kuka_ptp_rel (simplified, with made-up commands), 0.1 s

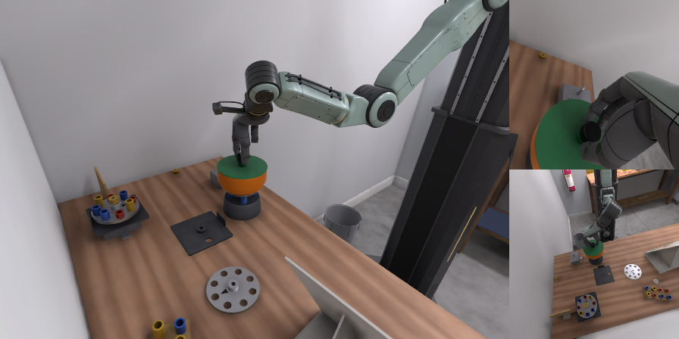R joints -4 39 71 -39 -113 88, 699 -82 1054, 0 0 -100, -15 -99 0, 28, tips 17 32 149, 31 80 150, 7 77 149, -13 51 67. Torso joints 783. Base. Camera 922 596 1401, -31 -82 -48, -94 34 3

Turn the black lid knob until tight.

PTP_REL {A1 0.07, A2 -1.95, A3 3.60, A4 0.19, A5 2.25, A6 -5.57}
GRIP(32.2)
SET_thumb({thumb_x 0.2, thumb_y -3.3, thumb_z 0.5})
SET_index({index_x 0.3, index_y 2.7, index_z -0.1})
SET_middle({middle_x -0.1, middle_y 3.7, middle_z 0.0})
SET_ring({ring_x 0.0, ring_y 0.3, ring_z 1.1})
